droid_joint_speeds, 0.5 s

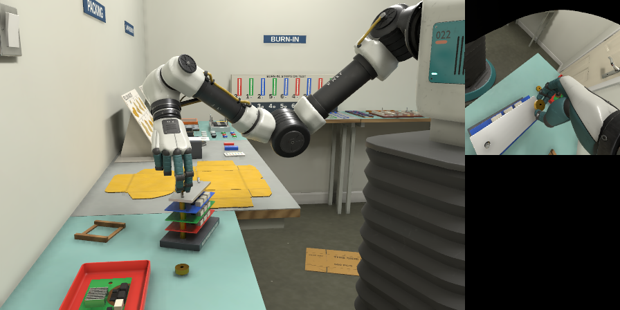R joints 37 24 89 62 -114 -61, 501 -282 941, -3 -3 -100, 17 99 -3, 19, tips 15 30 124, 24 65 125, 6 64 125, -10 43 56, -22 42 51. Torso joints 364. Base. Camera 757 500 1190, -42 -88 -22, -90 43 0

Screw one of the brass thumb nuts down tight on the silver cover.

[-0.01, -0.01, -0.01, -0.01, 0.01, -0.01, 0.96, 0.003, -0.001, 0.001, 0.000, 0.000, 0.000, 0.000, -0.002, -0.002, 0.001, 0.003, -0.001, 0.000, 0.000, 0.000, 0.000, 0.000, 0.000, 0.000]
